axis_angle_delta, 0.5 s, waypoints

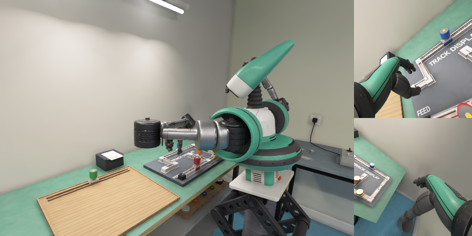R 329 -400 1266, 0 1 -100, 100 0 0, 96, tips 15 -12 123, 21 106 124, 4 106 125, -13 107 122, -28 104 102. L 440 73 943, 2 0 -100, -100 2 -2, 48, tips 15 -15 124, 24 -78 125, 6 -79 125, -10 -41 66, -21 -39 59. Base. Camera -231 833 1351, 64 -74 -21, -75 -66 3

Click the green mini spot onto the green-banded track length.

right position: 0.0 0.0 0.0
left position: 8.4 17.8 0.0; rotation: -0.27 0.67 -0.69 0.8; thumb: 0.0 0.0 0.0; index: 0.0 0.0 0.0; middle: 0.0 0.1 0.0; ring: 0.0 0.0 0.0; little: 0.1 0.0 0.0
base: 0.0 0.0 0.0
